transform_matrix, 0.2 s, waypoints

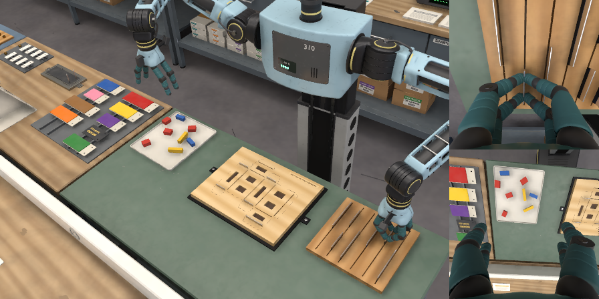R 379 -377 295, 0 0 -100, 0 100 0, 112, tips 19 -66 131, 19 66 131, -19 66 131, -19 -66 131. L 363 424 38, 0 0 -100, -8 -100 0, 0, tips 18 6 129, 19 -6 130, -19 -6 130, -19 5 131. Base. Camera 1202 594 1124, -55 -48 -68, -58 81 -10
right matrix: -1.000 0.000 -0.002 0.379 0.000 1.000 0.001 -0.377 0.002 0.001 -1.000 0.295; gripper: 0.112; thumb: 0.019 -0.066 0.131; index: 0.019 0.066 0.131; middle: -0.019 0.066 0.131; ring: -0.019 -0.066 0.131
left matrix: 0.997 -0.079 0.000 0.363 -0.079 -0.997 -0.002 0.424 0.000 0.002 -1.000 0.038; gripper: 0.000; thumb: 0.018 0.006 0.129; index: 0.019 -0.006 0.130; middle: -0.019 -0.006 0.130; ring: -0.019 0.005 0.131
base: 0.000 0.000 0.000

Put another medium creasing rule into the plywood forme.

right matrix: -1.000 0.000 -0.001 0.379 0.000 1.000 0.001 -0.377 0.001 0.001 -1.000 0.295
left matrix: 1.000 -0.018 -0.002 0.366 -0.018 -1.000 -0.002 0.415 -0.002 0.002 -1.000 0.059; thumb: 0.018 -0.014 0.117; index: 0.019 0.026 0.107; middle: -0.019 0.024 0.108; ring: -0.019 -0.027 0.107
